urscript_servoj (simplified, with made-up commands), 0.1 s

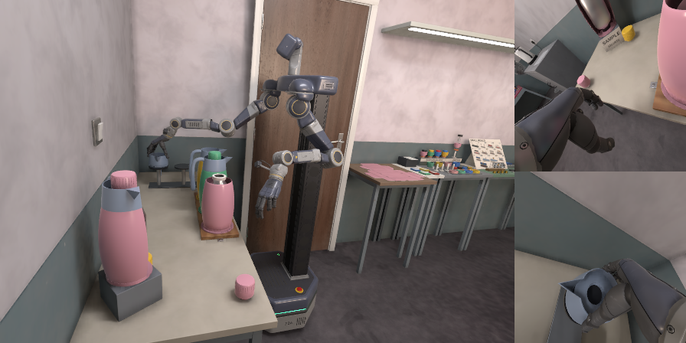R joints 0 59 33 33 -30 -51 5, 725 -325 195, 0 1 -100, 93 -36 0, 96, tips 15 -12 123, 20 105 124, 4 106 125, -13 99 122, -28 98 105. L joints -17 -36 42 119 4 -59 34, 270 417 150, -1 0 -100, -67 -74 1, 67, tips 15 -6 124, 24 -87 125, 7 -87 125, -10 -41 65, -22 -39 59. Torso joints 689. Base. Camera 615 1403 635, -28 -92 -29, -96 27 8
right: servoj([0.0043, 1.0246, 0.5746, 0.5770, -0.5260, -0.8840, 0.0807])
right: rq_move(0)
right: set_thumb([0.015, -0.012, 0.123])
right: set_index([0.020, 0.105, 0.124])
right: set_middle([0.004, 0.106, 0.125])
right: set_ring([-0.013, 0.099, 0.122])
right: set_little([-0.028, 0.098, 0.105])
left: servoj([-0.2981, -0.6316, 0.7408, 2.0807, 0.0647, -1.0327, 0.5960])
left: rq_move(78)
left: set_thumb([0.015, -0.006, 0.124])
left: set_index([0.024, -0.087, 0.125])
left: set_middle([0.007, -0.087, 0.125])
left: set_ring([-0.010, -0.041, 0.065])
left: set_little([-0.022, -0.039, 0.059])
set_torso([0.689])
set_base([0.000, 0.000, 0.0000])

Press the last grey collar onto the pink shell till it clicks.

right: servoj([-0.0126, 1.0404, 0.5721, 0.6571, -0.5085, -0.9625, 0.0430])
right: rq_move(24)
right: set_thumb([0.016, 0.020, 0.127])
right: set_index([0.020, 0.087, 0.128])
right: set_middle([0.004, 0.097, 0.126])
right: set_ring([-0.013, 0.096, 0.122])
left: servoj([-0.2970, -0.6338, 0.7406, 2.0814, 0.0661, -1.0309, 0.5960])
left: set_index([0.024, -0.088, 0.125])
left: set_little([-0.021, -0.039, 0.059])
